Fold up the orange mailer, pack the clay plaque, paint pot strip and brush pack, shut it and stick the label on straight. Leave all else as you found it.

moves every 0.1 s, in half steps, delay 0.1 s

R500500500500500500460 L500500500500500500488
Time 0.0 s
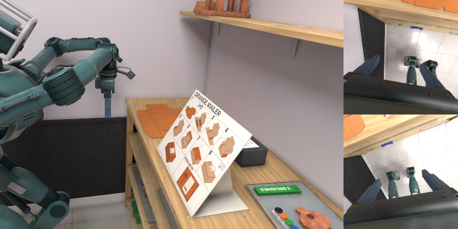C522 R447605502501600500519500402110e432561429 L420613602500600499518500402110e352573630

R487512488504516516460 L520504495501502498500
R467528470507538540460 L548508491502504494477
R454534457510556557460 L571512485500506492500
R451528461509560561460 L575514485501506490484
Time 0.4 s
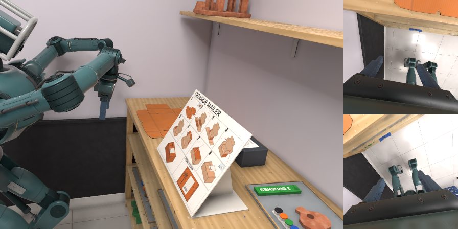C522 R442609498483598505501505400084e433565425 L426614601502600500516500401087e355571629

R453516469507560562460e491544433 L575514487501506490500
R455506476506560564500e485538437 L575514487501504490486
R461496482504560564500 L575514485501504490500
R469490487504558566500 L575514485501506488485e549486475
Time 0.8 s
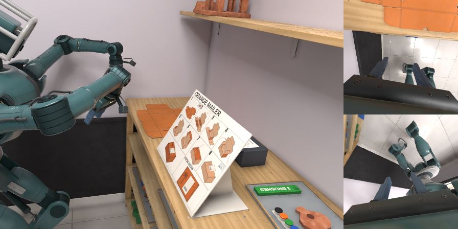C522 R433611491448581526455500410048e432574411 L442617598509600500512499401064e366568625

R480482490504556566500 L575512487501506488500
R488476492504556566500 L575512487503506490485
R499472496501556567500 L575514487503506490500
R511470497503554568500 L575514485501506490500
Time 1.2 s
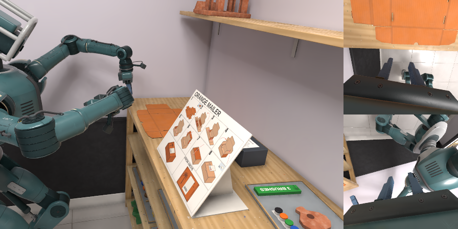C522 R429607489432547557427469439040e425585396 L460620594517599501508500400040e380566618

R523470499505554568500e464528454 L555510489500504492500
R537472501506554566500e461524455 L526504495
R553460520504558564500e470514468
R564444550503562561500
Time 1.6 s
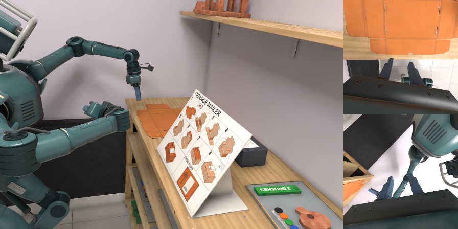C522 R436600491447514584431436467040e418590387 L468621593520598501506500400040e385567615

R574434568501562559500
R580432567501562559500
R561450547501546546500
R529476523502522521500
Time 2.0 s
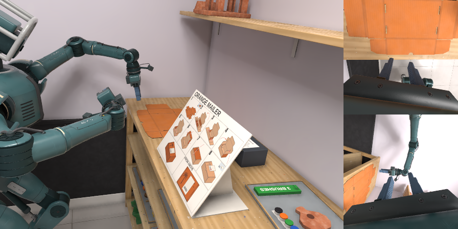C522 R450588502480499598451413489040e417589387 L468621593521598501506500400040e385567615

R507494506501506504500
hold
hold
R523490513500514515500
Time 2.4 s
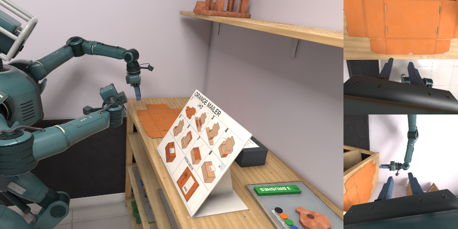C522 R452586504485497599456411491040e418588387 L467621593521598501506500400040e385567615

R561472533501534538500
R586466542505550556500
R594470536505554562500
R589482522504556564500
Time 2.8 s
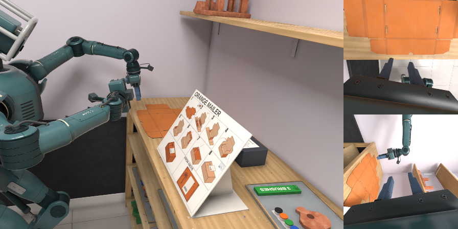C522 R465581510512495599481402497040e420586390 L467621593521598501506500400040e385567615

R585490510507558562500
R577500500507558560500
R570510489508558559500e515476527
R561512478510558557500e515486525
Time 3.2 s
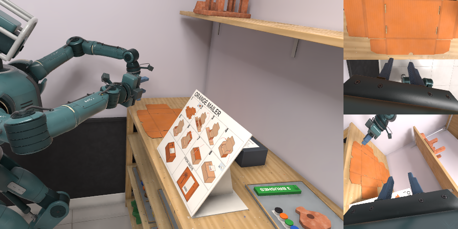C522 R482580512550504586524403491040e423579395 L467621593521598501506500400040e385567615

R555512468514560558500
R551506461517560557500
R544500457521556556500
R530500455523554557500
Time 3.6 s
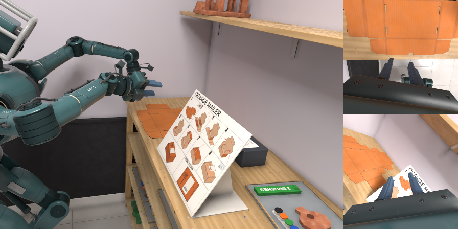C522 R493582505576523561552423464040e426576400 L467621593521598501506500400040e385567615

R515506455520554558500
R502526480520552560500e512466543
R492558514523550563500e525476564
R482582539523550563500e535488579
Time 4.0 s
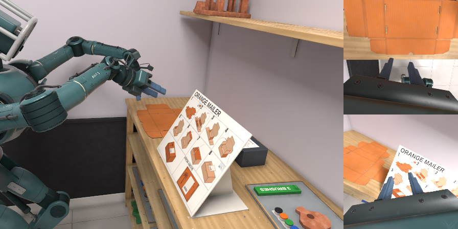C522 R495585499579549537559456432040e428570407 L467621593521598501506500400040e385567615

R471592550519552562500e537498588
R453592553516554559500e533502593
R440592555512556558500e528508596
R424588553506558558500e522510596
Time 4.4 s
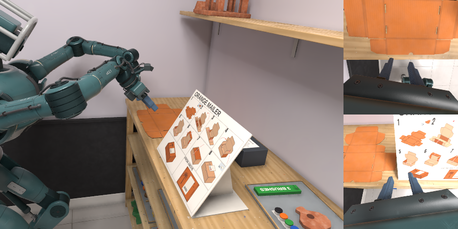C522 R486607511558580516536493407040e436569429 L467621593520598501506500400040e385567615

R410586551500560556500e517516599
R426562539498546541500e510514574
R463528518498522520500
hold
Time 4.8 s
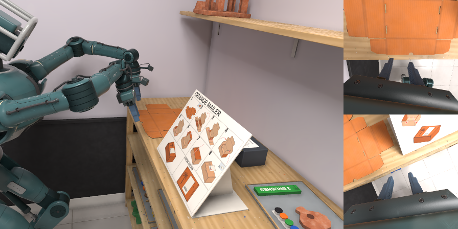C522 R473619519535594502506500400040e438571443 L467621593520598501506500400040e385567615

hold
hold
hold
B501500501
B508498505
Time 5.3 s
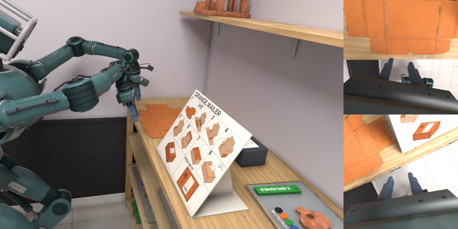C522 R473619518534594502506500400040e439572444 L467621593521598501506500400040e385567615

B521496513
B536493523
B549492531
B557490536
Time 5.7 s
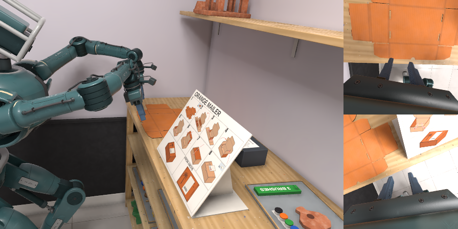C522 R482619524534594503511500401040e448572447 L473621599521598502510500401040e388567617

B561490539
B561490539
B558490537
B550491532
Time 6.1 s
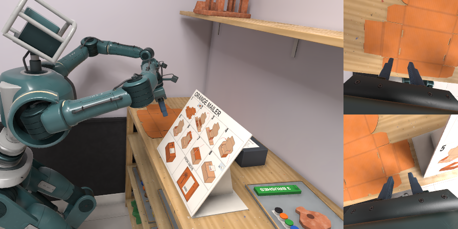C522 R506619543533594507523499403040e485572464 L488621616520598505523500403040e403567624

B539493525
B526495517
B512498508
hold
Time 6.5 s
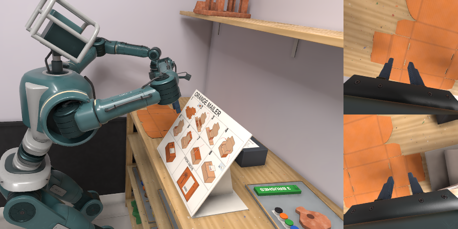C522 R516619552533594509528499404040e498572472 L494622624520598506528500404040e408567627

hold
hold
hold
hold
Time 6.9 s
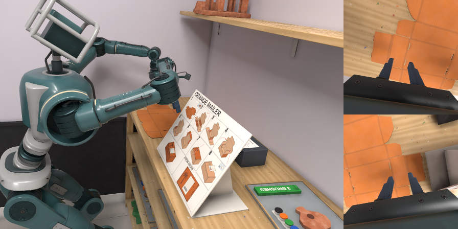C522 R515619552533594509528500404040e499572472 L494621623520598506528500404040e408567627

hold
E507503
E527511
E553521
E569527
E564525
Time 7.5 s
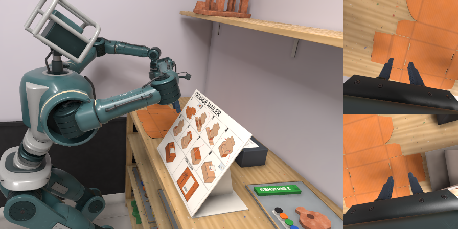C522 R516619552533594509528500404040e499572472 L494621623520598506528500404040e408567627

hold
hold
hold
hold
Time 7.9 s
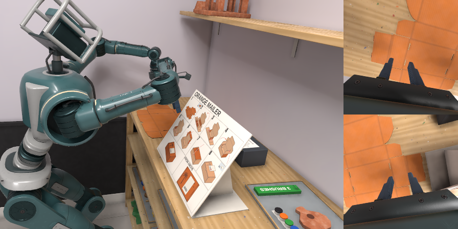C522 R516619552533594509528500404040e499572472 L494621623520598506528500404040e408567627

hold
hold
hold
R501532504500500500494 L504530496500500500493
R504562510500500500487 L510558493500500500487
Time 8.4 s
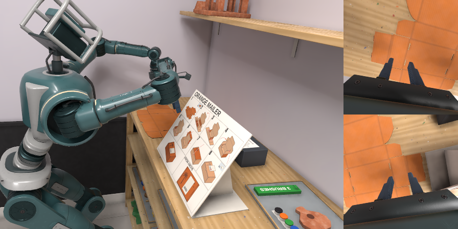C522 R516619552533594509528500404040e499572472 L494622623520598506528500404040e408567627

R507580513 L514574492
R508576512500500500490 L516570491500500500492
R505576512e505534512 L512570489e520520498
R505574512e504532513 L512568492e517520498
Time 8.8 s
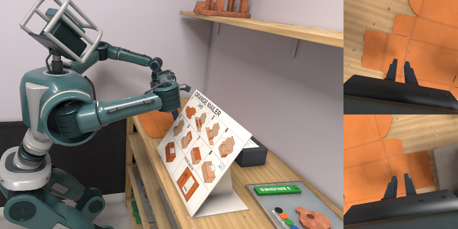C522 R517635554533594509528499404020e501579474 L497636622519598506528500404020e412572627

R503556509e503526509 L507552496e511518500
R501534501e503516500 L503534497499502499500e507512502
R500522500 L500524497
R499522499 L500522500
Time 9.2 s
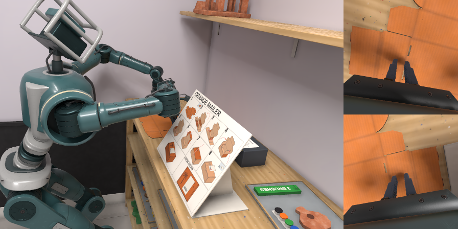C522 R518646556533594509528500404020e501584476 L498646621520598505527500404020e415575627

R500516500
L500504500
hold
hold
R500504500 L500508500
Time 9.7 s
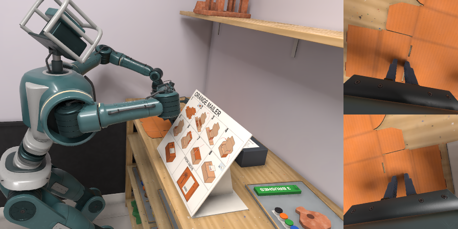C522 R518648556533594509528499404020e501586476 L498648621520598505527500404020e415576627

R500508500 L500512500
R500508500
hold
hold
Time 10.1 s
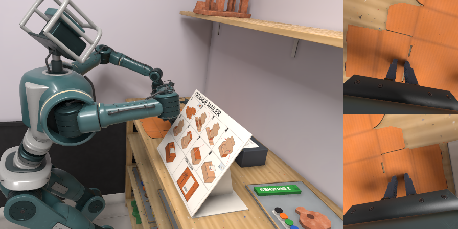C522 R517649555533594509528499404020e502587477 L498649621520598505527500404020e415577627

R501506501501502501500
R501510501
R501512501500500500500
hold
hold
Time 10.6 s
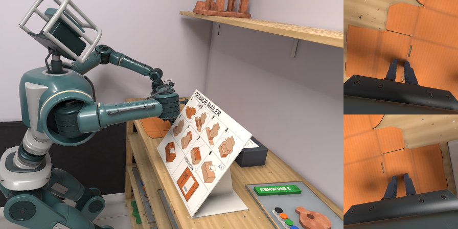C522 R517649556533594510528500404020e502587476 L498649621521598506527500404020e415577627

R500514500 L500514500
R497514500 L496516498
R479516495 L478516494e483510511
R458516487 L457516486e461512520
R441516481 L440516482e453512522
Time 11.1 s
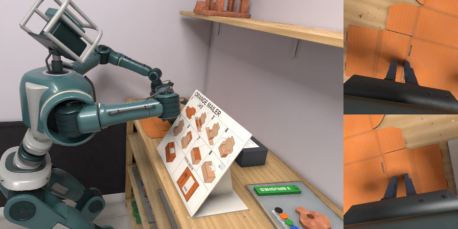C522 R516649555534593510528500404020e502587476 L497648620521598506527500404020e414577628

R437516479 L437516482500498503500
R438516481 L437516482
R438516481e500496497 L437516482
R438516481e499492501 L437514482
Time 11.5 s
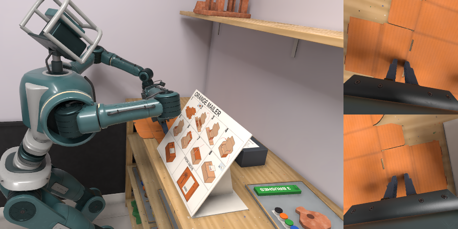C522 R504649552535593510528500404020e502585474 L485649616522597507528500404020e404578632

R438516481e500498500 L437514482
R438516481e500504503 L438514481
R437516479e498504504 L440514482e451524515
R437516479 L437514482
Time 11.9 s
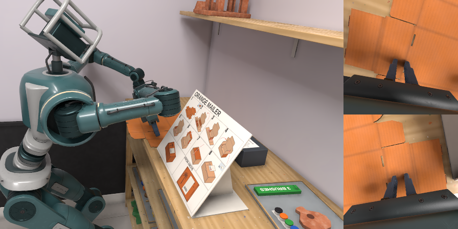C522 R493649548535593510528500404020e502583474 L474649613522597507528500404020e394578635

R443516482 L441514484
R461516487 L459512489
hold
hold
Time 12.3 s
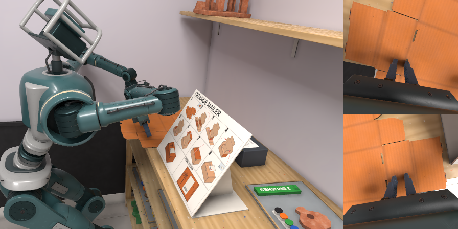C522 R485649546535593510528501404020e501583476 L465649610522597506528500404020e385582636

hold
R494512497
R493508496498498504500 L492512500
R490508495497492503500 L478512494500494503500
R489508494497488503500 L462512486499488501500
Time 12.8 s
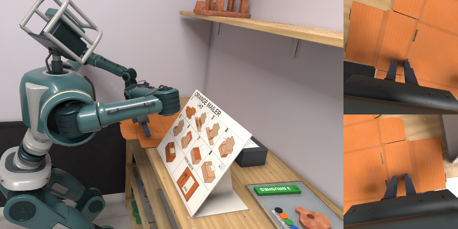C522 R484649545534594511529501404020e501583476 L464649610521597506528500404020e385582636

R488508492499486501500 L454512483497486503500
R489508491499488501500 L455512484498486504500
R492508494499492501500 L468512489
hold
